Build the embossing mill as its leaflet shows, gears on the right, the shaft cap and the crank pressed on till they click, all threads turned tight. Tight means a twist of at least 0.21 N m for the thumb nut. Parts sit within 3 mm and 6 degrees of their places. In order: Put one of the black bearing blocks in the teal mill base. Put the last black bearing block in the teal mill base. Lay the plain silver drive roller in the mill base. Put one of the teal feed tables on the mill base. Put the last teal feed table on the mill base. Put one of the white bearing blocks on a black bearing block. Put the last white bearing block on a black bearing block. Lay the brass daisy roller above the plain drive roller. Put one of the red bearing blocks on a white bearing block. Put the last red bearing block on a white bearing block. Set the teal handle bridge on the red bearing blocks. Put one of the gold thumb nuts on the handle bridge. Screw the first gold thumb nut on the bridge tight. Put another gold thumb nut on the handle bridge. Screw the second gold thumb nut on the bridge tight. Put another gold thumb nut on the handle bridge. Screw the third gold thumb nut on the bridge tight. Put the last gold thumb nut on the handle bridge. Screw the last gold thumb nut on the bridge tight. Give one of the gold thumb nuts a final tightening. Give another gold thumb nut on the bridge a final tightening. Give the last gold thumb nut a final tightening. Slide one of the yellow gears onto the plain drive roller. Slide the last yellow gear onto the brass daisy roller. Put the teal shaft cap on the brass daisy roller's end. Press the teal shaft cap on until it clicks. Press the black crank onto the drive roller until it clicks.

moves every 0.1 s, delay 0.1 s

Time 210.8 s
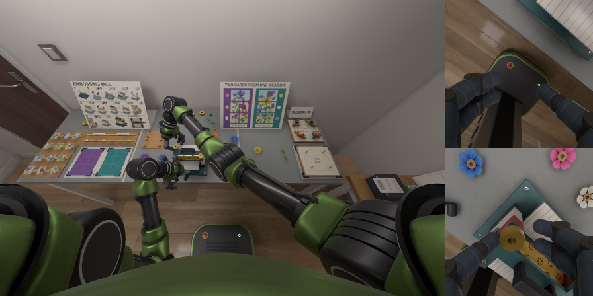C558 R437665359500600500565500576035t500471647i512524647m488523647e503611305 L449667308500600500586500552038t500528646i512473647m488473647e446655226 E500557

R500499501t500505499
R498499504t500505499
R496499507t500506499
R496499509
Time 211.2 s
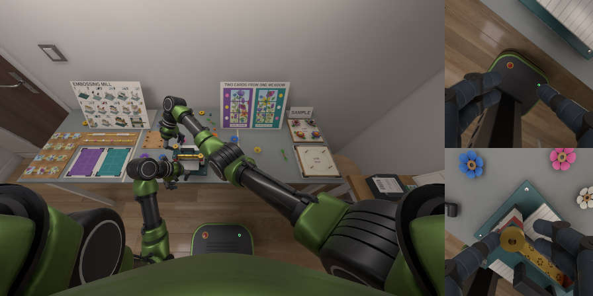C558 R436665360500600500565500576034t500473646i512524647m488523647e502609306 L449667308500600500586500552038t500528646i512473647m488473647e446655226 E500557

R498499510t500506498
R500499511t500507498
R503498512
R506499511
